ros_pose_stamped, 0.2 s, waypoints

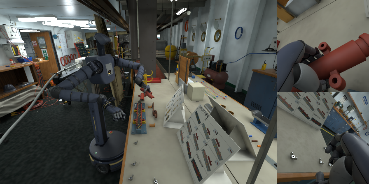R 410 -469 163, 33 -24 -91, 90 -22 39, 28, tips 16 17 106, 16 77 107, 6 44 74, -10 40 66, -22 39 60. L 470 177 114, -2 11 -99, -67 -74 -7, 20, tips 14 -27 123, 21 -65 125, 4 -59 123, -12 -62 121, -27 -75 109. Base. Camera 767 -1207 708, -26 89 -37, 96 27 -3
right_pose: {position: {x: 0.4099, y: -0.4695, z: 0.1633}, orientation: {x: 0.780, y: 0.590, z: 0.060, w: 0.202}}
right_gripper: {position: 0.0280}
right_thumb: {thumb_x: 0.0160, thumb_y: 0.0172, thumb_z: 0.1065}
right_index: {index_x: 0.0161, index_y: 0.0766, index_z: 0.1071}
right_middle: {middle_x: 0.0061, middle_y: 0.0437, middle_z: 0.0742}
right_ring: {ring_x: -0.0099, ring_y: 0.0402, ring_z: 0.0660}
right_little: {little_x: -0.0215, little_y: 0.0391, little_z: 0.0597}
left_pose: {position: {x: 0.4701, y: 0.1770, z: 0.1143}, orientation: {x: -0.932, y: 0.358, z: 0.030, w: 0.048}}
left_gripper: {position: 0.0205}
left_thumb: {thumb_x: 0.0136, thumb_y: -0.0266, thumb_z: 0.1230}
left_index: {index_x: 0.0214, index_y: -0.0653, index_z: 0.1251}
left_middle: {middle_x: 0.0037, middle_y: -0.0590, middle_z: 0.1230}
left_ring: {ring_x: -0.0120, ring_y: -0.0625, ring_z: 0.1211}
left_little: {little_x: -0.0272, little_y: -0.0745, little_z: 0.1089}
base: {forward: 0.0000, left: 0.0000, turn_left: 0.000}

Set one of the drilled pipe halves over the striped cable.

right_pose: {position: {x: 0.4082, y: -0.4700, z: 0.1639}, orientation: {x: 0.780, y: 0.589, z: 0.061, w: 0.202}}
right_gripper: {position: 0.0277}
right_thumb: {thumb_x: 0.0161, thumb_y: 0.0167, thumb_z: 0.1062}
right_index: {index_x: 0.0160, index_y: 0.0767, index_z: 0.1071}
right_middle: {middle_x: 0.0061, middle_y: 0.0436, middle_z: 0.0737}
right_ring: {ring_x: -0.0099, ring_y: 0.0401, ring_z: 0.0656}
right_little: {little_x: -0.0212, little_y: 0.0391, little_z: 0.0592}
left_pose: {position: {x: 0.4675, y: 0.1738, z: 0.1182}, orientation: {x: -0.931, y: 0.361, z: 0.025, w: 0.047}}
left_gripper: {position: 0.0051}
left_thumb: {thumb_x: 0.0153, thumb_y: -0.0491, thumb_z: 0.1167}
left_index: {index_x: 0.0198, index_y: -0.0478, index_z: 0.1197}
left_middle: {middle_x: 0.0037, middle_y: -0.0575, middle_z: 0.1225}
left_ring: {ring_x: -0.0124, ring_y: -0.0604, ring_z: 0.1202}
left_little: {little_x: -0.0277, little_y: -0.0730, little_z: 0.1089}
base: {forward: -0.0001, left: 0.0000, turn_left: 0.001}
